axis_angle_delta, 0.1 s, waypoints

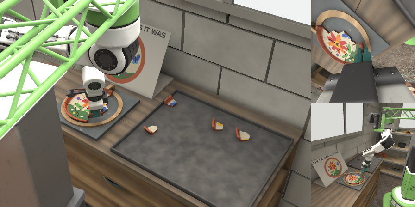R 540 208 935, 24 17 -95, -78 -55 -30, 8. Base. Camera -504 -438 1970, 72 28 -63, 36 -93 1

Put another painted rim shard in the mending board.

position: -0.6 0.5 -1.3; rotation: -0.02 -0.02 -1.00 2.1; gripper: 0.0
base: 0.0 0.0 0.0
